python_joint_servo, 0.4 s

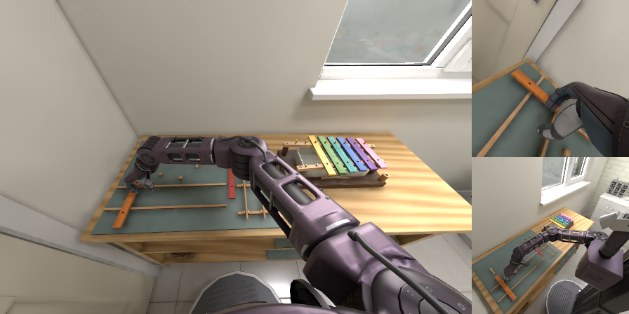R joints 78 -5 -91 66 84 -48 -9, 484 232 71, 0 0 -100, 20 98 0, 34, tips 13 16 105, 20 63 105, 5 62 105, -9 34 56, -18 33 50. Torso joints 612. Base. Head -13 47. Camera 130 -16 553, 66 -15 -73, -22 -97 0
arm.servo_j([1.358, -0.093, -1.591, 1.149, 1.472, -0.844, -0.156])
arm.gripper.move(0.034)
arm.move_thumb(0.013, 0.016, 0.105)
arm.move_index(0.020, 0.063, 0.105)
arm.move_middle(0.005, 0.062, 0.105)
arm.move_ring(-0.009, 0.034, 0.056)
arm.move_little(-0.018, 0.033, 0.050)
torso.move(0.612)
base.move(0.000, 0.000, 0.000)
head.move(-0.226, 0.824)

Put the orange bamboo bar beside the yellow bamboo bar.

arm.servo_j([1.359, -0.086, -1.592, 1.159, 1.470, -0.843, -0.152])
arm.move_middle(0.005, 0.061, 0.105)
base.move(0.013, 0.065, -0.001)
